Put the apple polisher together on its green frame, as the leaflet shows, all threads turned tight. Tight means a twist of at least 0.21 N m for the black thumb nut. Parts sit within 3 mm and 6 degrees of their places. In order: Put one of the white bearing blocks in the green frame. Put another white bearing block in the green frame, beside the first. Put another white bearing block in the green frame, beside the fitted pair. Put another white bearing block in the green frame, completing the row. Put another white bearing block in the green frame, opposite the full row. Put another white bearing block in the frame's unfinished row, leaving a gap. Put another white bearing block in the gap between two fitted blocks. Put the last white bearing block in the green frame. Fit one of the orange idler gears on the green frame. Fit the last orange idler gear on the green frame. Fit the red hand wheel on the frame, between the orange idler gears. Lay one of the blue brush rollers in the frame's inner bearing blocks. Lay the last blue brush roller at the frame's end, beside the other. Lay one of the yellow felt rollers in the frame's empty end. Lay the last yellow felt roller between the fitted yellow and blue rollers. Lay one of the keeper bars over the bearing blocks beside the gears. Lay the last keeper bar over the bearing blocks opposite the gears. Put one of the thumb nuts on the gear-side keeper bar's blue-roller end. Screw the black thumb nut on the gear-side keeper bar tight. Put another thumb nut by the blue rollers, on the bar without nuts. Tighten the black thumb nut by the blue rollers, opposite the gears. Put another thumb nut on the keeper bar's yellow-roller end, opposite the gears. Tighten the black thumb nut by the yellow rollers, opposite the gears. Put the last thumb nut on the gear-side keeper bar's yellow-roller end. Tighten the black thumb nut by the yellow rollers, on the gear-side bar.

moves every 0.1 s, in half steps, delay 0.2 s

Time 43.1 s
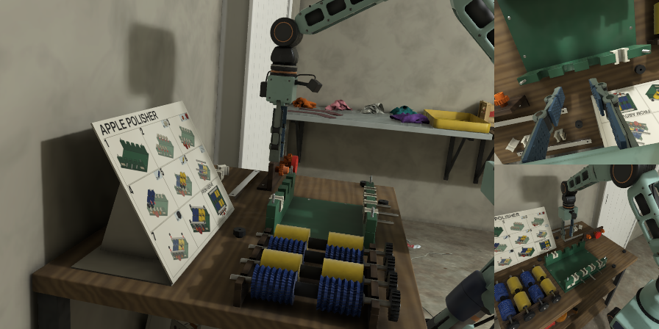C514 R525560539501600500480500402050e602455515

B494486511
B493483513
B492481514
B491480516
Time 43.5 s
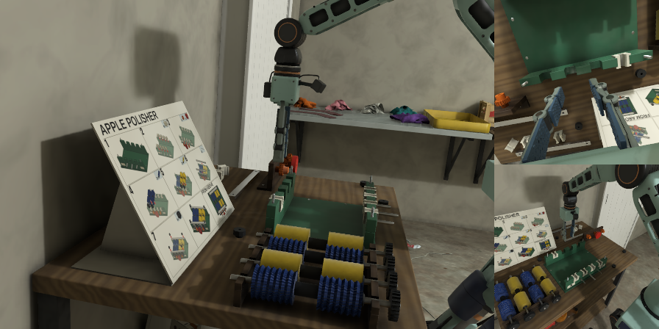C514 R527560539501600500483500401050e605455518

B490478518
B490476519
B489474520
B488472521
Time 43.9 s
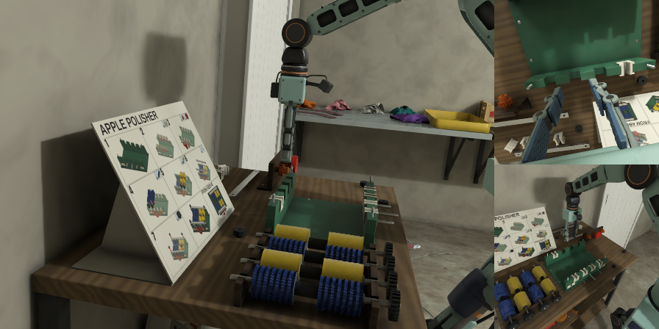C514 R532560540501600500488500401050e611455523

B488470523
B487469524
B487468525
B486467526
